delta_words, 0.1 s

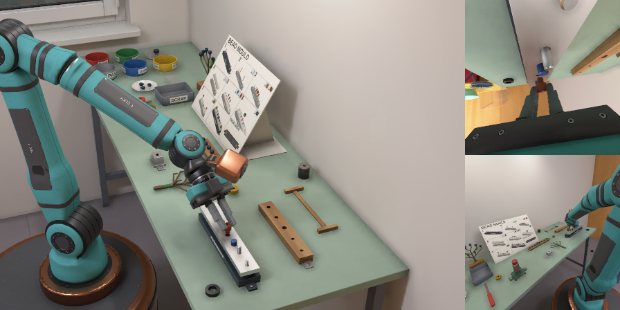R -1 969 1250, 49 60 -63, 80 0 61, 18. Camera 1050, 1 52 85, 100 -1 0

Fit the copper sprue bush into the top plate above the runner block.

R down 2 away 1 close 18
